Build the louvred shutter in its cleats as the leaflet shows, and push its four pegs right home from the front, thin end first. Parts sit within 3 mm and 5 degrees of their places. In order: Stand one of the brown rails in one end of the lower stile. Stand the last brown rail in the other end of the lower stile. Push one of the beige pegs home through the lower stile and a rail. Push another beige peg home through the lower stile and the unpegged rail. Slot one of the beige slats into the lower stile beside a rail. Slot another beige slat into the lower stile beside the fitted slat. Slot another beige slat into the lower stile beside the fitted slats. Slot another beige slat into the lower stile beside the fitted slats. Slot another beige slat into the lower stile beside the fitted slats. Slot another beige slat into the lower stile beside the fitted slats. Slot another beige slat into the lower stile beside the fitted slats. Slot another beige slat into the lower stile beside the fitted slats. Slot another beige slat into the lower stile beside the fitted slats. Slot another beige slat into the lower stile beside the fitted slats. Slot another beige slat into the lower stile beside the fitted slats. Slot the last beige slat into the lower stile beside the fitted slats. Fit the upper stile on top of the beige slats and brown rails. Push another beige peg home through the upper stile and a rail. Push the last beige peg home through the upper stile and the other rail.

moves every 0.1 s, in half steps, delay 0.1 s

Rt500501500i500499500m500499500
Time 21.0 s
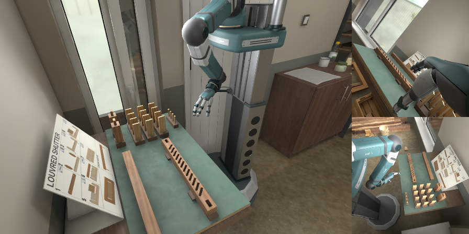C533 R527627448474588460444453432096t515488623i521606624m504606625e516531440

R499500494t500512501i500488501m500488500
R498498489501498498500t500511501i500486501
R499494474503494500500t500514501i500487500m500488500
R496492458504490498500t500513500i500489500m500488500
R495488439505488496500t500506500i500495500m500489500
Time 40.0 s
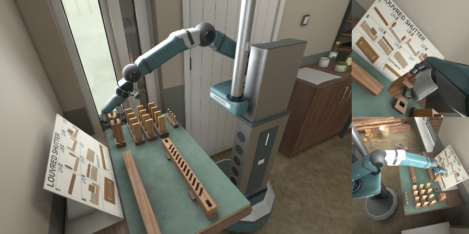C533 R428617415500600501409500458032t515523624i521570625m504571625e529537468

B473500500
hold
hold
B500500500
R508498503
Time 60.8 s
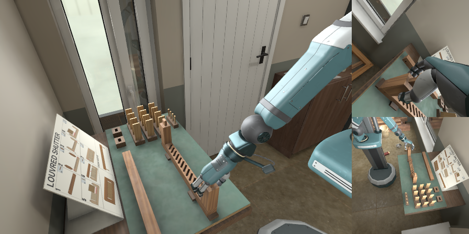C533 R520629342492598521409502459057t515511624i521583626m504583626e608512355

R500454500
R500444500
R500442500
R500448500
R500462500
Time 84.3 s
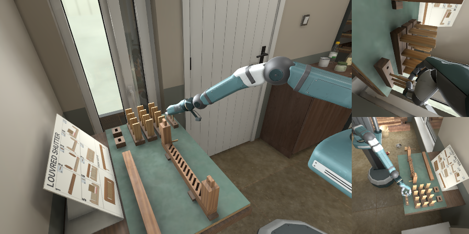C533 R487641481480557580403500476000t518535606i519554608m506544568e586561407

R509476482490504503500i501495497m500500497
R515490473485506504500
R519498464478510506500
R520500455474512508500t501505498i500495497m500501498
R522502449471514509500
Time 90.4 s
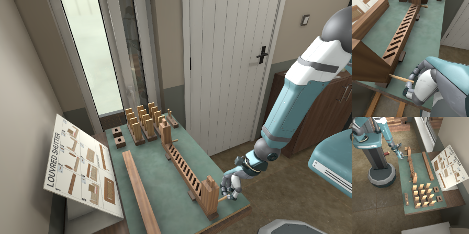C533 R538658350467572439469553579000t518535606i519554607m507545563e594523360

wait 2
R494500498
R491500496
R488500493499500502500
R483498493
R482498491
R483500493
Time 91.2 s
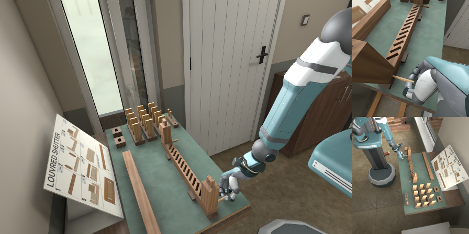C533 R535658349466571439469553579000t518535606i519554607m507545563e594524359

R485500494498500499500
R489500495
R494500495
R494500498
hold
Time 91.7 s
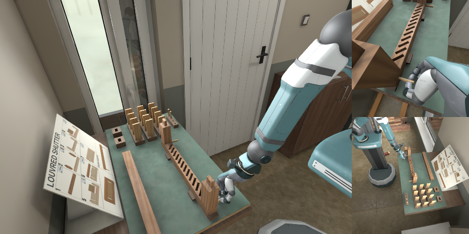C533 R531658347467571438469554578000t518535606i519554607m507545563e593525359

hold
hold
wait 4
Rt501503499i501498499
Rt499500500i500499500
Rt500498500i500502500
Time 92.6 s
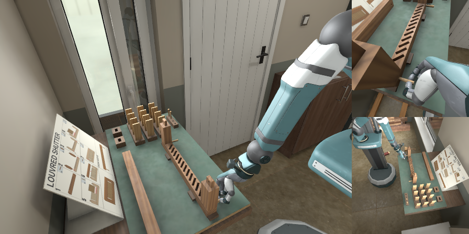C533 R531658347467571438469554578000t518535606i519554607m507545563e593525359

Rt500495501i499504500
Rt500492500i499510500m500499503
Rt500494501i499509500m500500506
Rt500499500i499506500m500500506
Rm500500506
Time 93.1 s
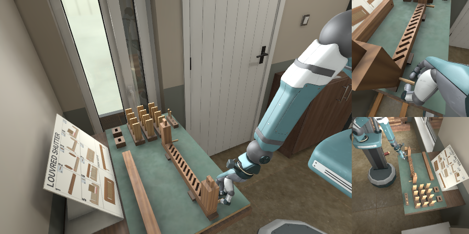C533 R531658347467571438469554578011t518527607i518563608m507544566e593525358

R504498501t500502499m500499505
R512498504m500499504
R520496510502498501500
R528492516504496501500
R528484516506492502500
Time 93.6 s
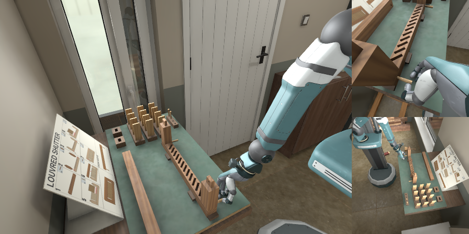C533 R533658348467571438468553579010t518529606i517565608m507543573e593524359

R519478511509488502500
R512470511510482503500
R509462512515476503500
R511458513518472503500
R512454514518472503500
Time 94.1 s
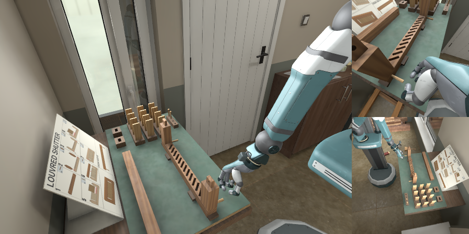C533 R538651352474576441456545578010t518529606i517565608m507543574e600517361

R512452514519472504500
R512454514519470504500
R511454513519470504500
R510454510519470504500
R508454506520470503500t499490501i499512500
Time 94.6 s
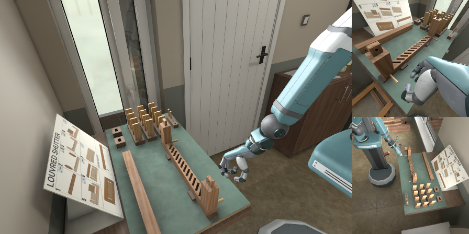C533 R542638356486585450434529569010t518529606i517565608m507543574e612509363

R506454505519470501500t498489502
R506454505520470503500t498490502m500500501
R505454504519470504500t499495499
R503454502518470503500
R501454498519470501500
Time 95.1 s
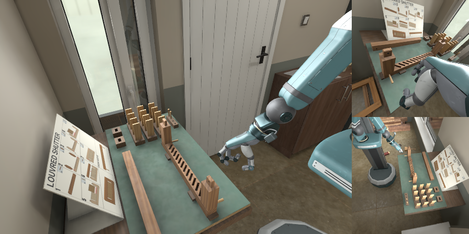C533 R544626358495593464416516551027t516517608i516577608m507543574e625503363

R501456498519470501500
R500456497519470504500
R499454494519470504500
R499454494518470503500
R501458496518472503500
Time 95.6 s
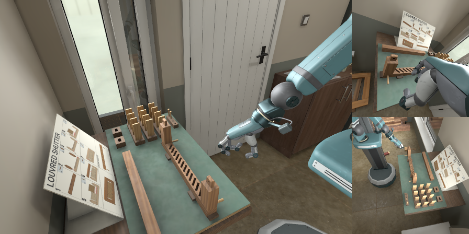C533 R544614359500598482404505527028t516517607i516577608m506543574e636500362

R500462497518474503500
R500466497516476502500
R500472497512482501500
R501480498509488502500
R501486498506492502500
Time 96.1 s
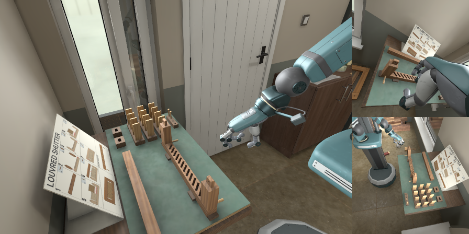C533 R544604359501600497400501505028t516517607i516577608m506543574e643498362

R501494498503494500500
hold
R498500499500500500500
hold
hold
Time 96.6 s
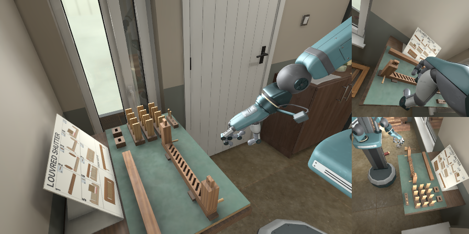C533 R544602359500600500400500501028t516517607i516577608m506543574e645498362

B502500500
B507500500
B515500500
B524500500
B532500499
